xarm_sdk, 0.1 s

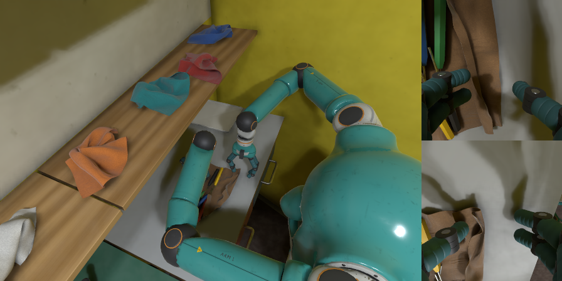R 373 -196 846, 0 16 -99, -100 -10 -1, 48, tips 0 -33 146, 12 32 147, -12 32 147. L 528 -75 897, 34 -7 -94, 92 -18 34, 44, tips 0 31 146, 12 -30 147, -12 -30 146. Base. Camera 173 393 1659, 34 -61 -71, -91 -42 -7
right.set_servo_cartesian([373.1, -195.5, 846.2, -179.2, 9.0, -84.4])
right.set_gripper_position(323)
right.move_thumb(0.0, -33.4, 145.8)
right.move_index(11.5, 31.6, 146.9)
right.move_middle(-11.5, 31.7, 146.5)
left.set_servo_cartesian([527.5, -75.0, 896.6, 159.9, 0.0, 78.7])
left.set_gripper_position(296)
left.move_thumb(0.0, 31.0, 145.5)
left.move_index(11.5, -30.4, 147.0)
left.move_middle(-11.5, -29.6, 146.4)
base.move(0.0, 0.0, 0.0)

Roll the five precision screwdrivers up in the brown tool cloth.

right.set_servo_cartesian([373.2, -195.4, 846.2, -179.2, 9.0, -84.4])
right.move_thumb(0.0, -33.6, 145.7)
right.move_index(11.5, 31.7, 146.9)
left.set_servo_cartesian([530.1, -50.5, 894.5, 161.0, -0.3, 74.2])
left.set_gripper_position(293)
left.move_thumb(0.0, 31.7, 145.5)
left.move_index(11.5, -30.1, 146.3)
left.move_middle(-11.5, -29.9, 146.4)
base.move(0.2, 0.1, 0.0)
